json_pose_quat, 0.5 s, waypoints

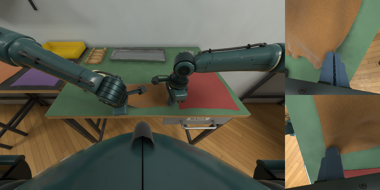R 390 -132 833, 0 0 -100, 99 10 0, 0. L 373 82 845, 43 0 -90, -90 -10 -43, 1. Base. Head 0 50. Camera 106 0 1228, 64 0 -77, 0 -100 0
{"right": {"position": [0.390, -0.132, 0.833], "rotation": [0.001, 0.669, 0.743, -0.001], "gripper": 0.000}, "left": {"position": [0.373, 0.082, 0.845], "rotation": [0.149, -0.723, 0.655, -0.161], "gripper": 0.001}, "base": [0.000, 0.000, 0.000], "head": [0.001, 0.872]}

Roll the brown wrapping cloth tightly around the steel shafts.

{"right": {"position": [0.389, -0.133, 0.831], "rotation": [0.001, 0.669, 0.743, -0.003]}, "left": {"rotation": [0.149, -0.724, 0.655, -0.161], "gripper": 0.000}, "head": [0.003, 0.872]}
